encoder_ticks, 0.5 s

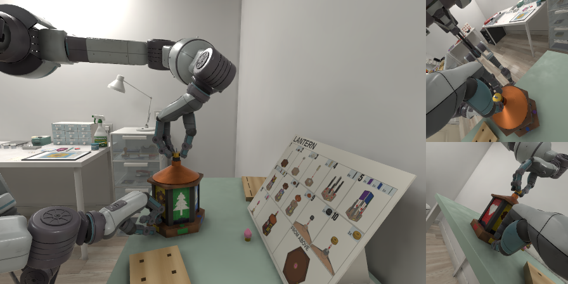R joints 14 52 -35 113 144 -6 -106, 542 -137 30, 47 48 -74, 52 53 67, 0, tips 21 44 153, 24 73 155, 9 54 93. L joints 107 11 -104 80 122 -99 -129, 599 -72 223, 0 -2 -100, 96 -30 1, 19, tips 21 -36 153, 34 -76 155, 8 -75 154. Torso joints 521. Base. Camera 657 -726 371, 7 98 -18, 100 -7 2
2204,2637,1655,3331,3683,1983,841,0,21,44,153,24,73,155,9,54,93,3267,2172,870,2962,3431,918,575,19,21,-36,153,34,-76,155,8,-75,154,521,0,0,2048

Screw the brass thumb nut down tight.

2206,2637,1650,3327,3683,1984,841,0,21,44,153,24,68,154,9,54,93,3272,2146,861,2965,3381,867,475,4,24,-49,150,33,-69,153,8,-71,153,521,0,0,2048
